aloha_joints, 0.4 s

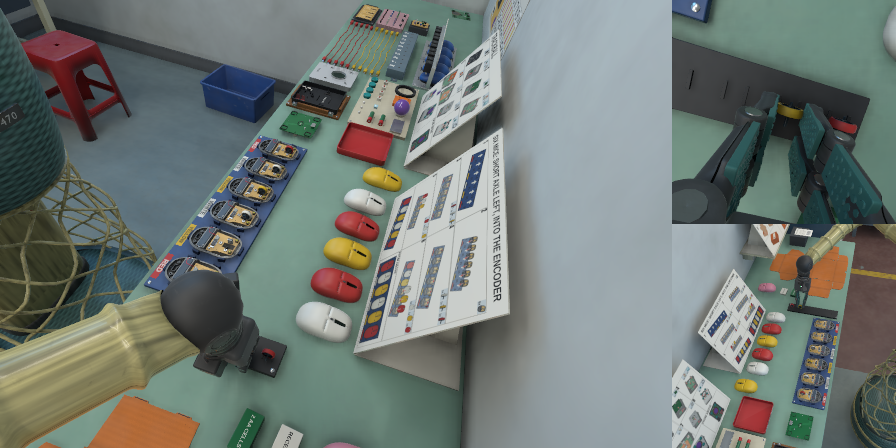R joints 101 52 68 111 98 66 -33, 699 -198 37, 1 20 -98, 100 -3 0, 21. Torso joints 579. Camera 837 -395 632, -7 66 -75, 96 25 13
[1.769, 0.912, 1.191, 1.931, 1.718, 1.152, -0.584, 0.19, 0.579]

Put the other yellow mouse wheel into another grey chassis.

[1.773, 0.913, 1.192, 1.933, 1.722, 1.156, -0.582, 0.10, 0.579]
